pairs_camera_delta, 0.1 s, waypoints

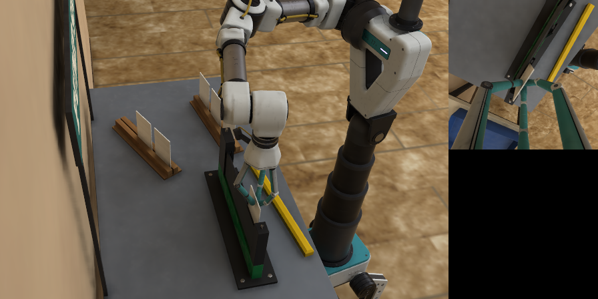R 79 128 1264, -5 73 68, 97 -13 21, 0, tips 0 -7 199, 4 4 199, -4 4 199. Base. Camera 1174, 5 -73 -68

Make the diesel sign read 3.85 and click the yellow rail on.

position x=-2 y=+30 z=+29 rotation rx=-0.1 ry=+0.5 rz=+0.6 grip=+17 thumb thumb_x=-1 thumb_y=+17 thumb_z=-7 index index_x=-19 index_y=-13 index_z=-10 middle middle_x=+16 middle_y=-13 middle_z=-9 | base forward=+0 left=-1 turn_left=+0.0
